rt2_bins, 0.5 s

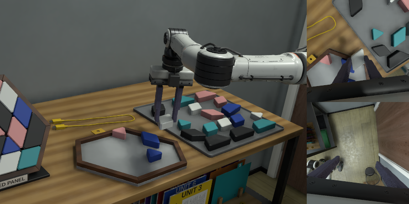R 483 -473 226, 0 0 -100, 0 -100 0, 128. L 348 510 82, 0 0 -100, -21 -98 0, 46. Base. Camera -821 1101 692, 83 -39 -39, -37 -92 11

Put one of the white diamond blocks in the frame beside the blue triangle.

0 128 128 128 128 128 128 0 51 168 128 128 128 128 184 128 128 128
